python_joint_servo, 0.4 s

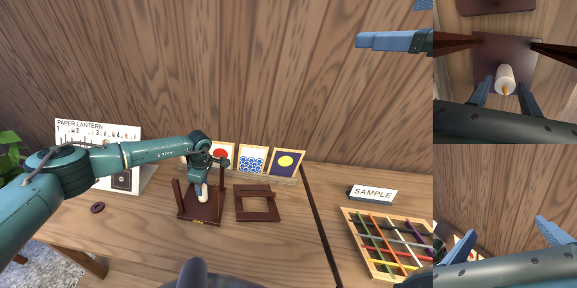R joints 36 70 25 132 -105 73 3, 405 -333 609, 97 24 -7, 25 -88 41, 110. L joints 80 8 -98 70 -96 79 -51, 503 0 112, -1 1 -100, -91 42 1, 48. Torso joints 445. Base. Camera 115 -10 607, 79 -9 -60, -11 -99 0
right.servo_j([0.624, 1.217, 0.441, 2.304, -1.838, 1.270, 0.061])
right.gripper.move(0.110)
left.servo_j([1.395, 0.136, -1.704, 1.217, -1.681, 1.375, -0.895])
left.gripper.move(0.048)
torso.move(0.445)
base.move(0.000, 0.000, 0.000)

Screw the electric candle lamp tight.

left.servo_j([1.394, 0.135, -1.702, 1.216, -1.682, 1.376, -0.842])
left.gripper.move(0.027)
